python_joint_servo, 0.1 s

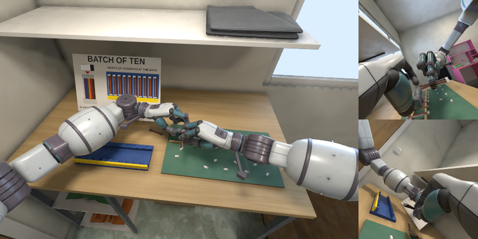R joints 70 58 -77 116 23 14 33, 602 -21 121, 33 71 -62, 23 57 79, 0, tips 21 49 154, 25 67 155, 9 55 93. L joints 70 35 -60 82 145 -66 -81, 649 -20 113, -30 -73 -61, 0 65 -76, 3, tips 25 -42 133, 27 -74 135, 9 -56 79. Torso joints 469. Base. Head 0 46. Camera 203 0 630, 70 0 -72, 0 -100 0
right.servo_j([1.227, 1.019, -1.350, 2.017, 0.398, 0.248, 0.580])
right.gripper.move(0.000)
right.move_thumb(0.021, 0.049, 0.154)
right.move_index(0.025, 0.067, 0.155)
right.move_middle(0.009, 0.055, 0.093)
left.servo_j([1.230, 0.608, -1.039, 1.426, 2.531, -1.146, -1.419])
left.gripper.move(0.003)
left.move_thumb(0.025, -0.042, 0.133)
left.move_index(0.027, -0.074, 0.135)
left.move_middle(0.009, -0.056, 0.079)
torso.move(0.469)
base.move(0.000, 0.000, 0.000)
head.move(-0.001, 0.798)

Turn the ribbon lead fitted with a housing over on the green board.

right.move_thumb(0.022, 0.063, 0.148)
right.move_index(0.027, 0.054, 0.150)
right.move_middle(0.009, 0.054, 0.089)
left.gripper.move(0.000)
left.move_thumb(0.025, -0.043, 0.132)
left.move_index(0.027, -0.073, 0.134)
